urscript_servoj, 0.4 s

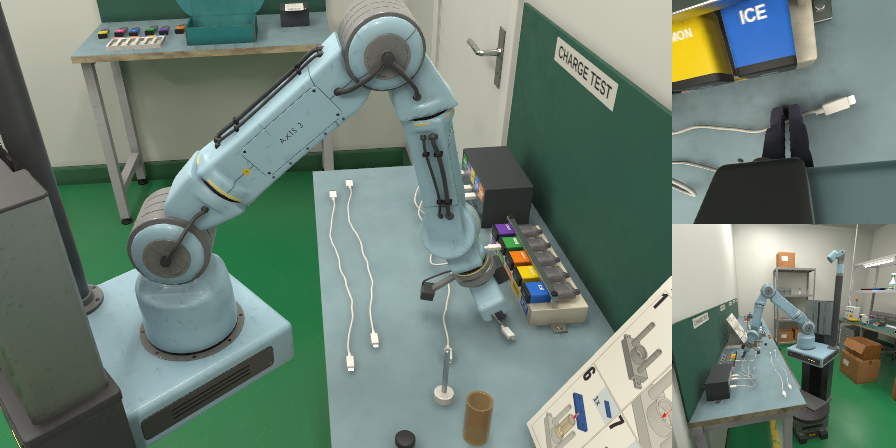R joints 39 43 6 123 23 -18 -13, 480 -291 815, 38 -29 -88, -59 -80 1, 6. Torso joints 505. Base. Camera -250 -754 1525, 53 65 -54, 76 -65 -3
servoj([0.6748, 0.7482, 0.1006, 2.1520, 0.3942, -0.3104, -0.2316])
rq_move(235)
set_torso([0.505])
set_base([0.000, 0.000, 0.0000])

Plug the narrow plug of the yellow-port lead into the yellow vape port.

servoj([0.6885, 0.7154, 0.1203, 2.2348, 0.3969, -0.3653, -0.2034])
rq_move(227)
set_base([0.000, 0.000, 0.0004])
